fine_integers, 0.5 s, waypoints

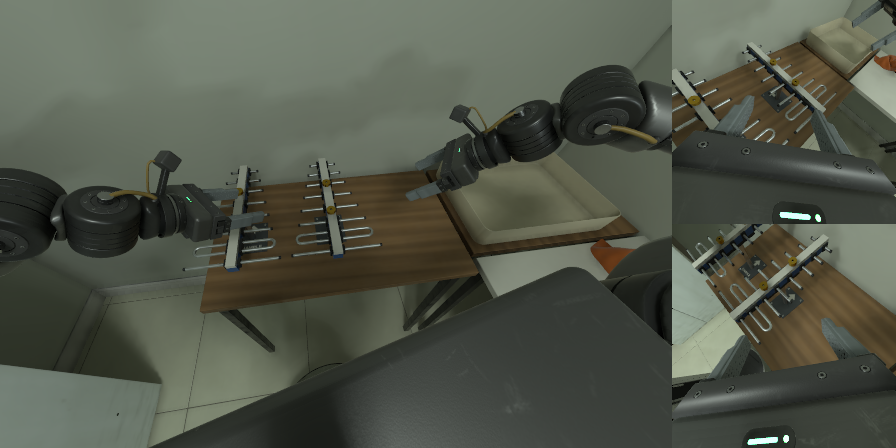R 441 -346 309, 46 51 -73, 74 -67 0, 100. L 487 34 321, 37 -76 -53, -90 -44 0, 80. Base. Head -21 53. Camera 120 -27 684, 57 -21 -80, -35 -94 0
44132,-34566,30929,-24449,-10790,-9739,9976,48738,3437,32130,20145,-12501,11145,8032,0,0,0,-3578,9211

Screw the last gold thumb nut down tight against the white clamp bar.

37539,-39556,33892,-22825,-9453,-12583,9976,48749,3481,32127,20172,-12491,11167,8032,-3,-1,0,-3571,9212
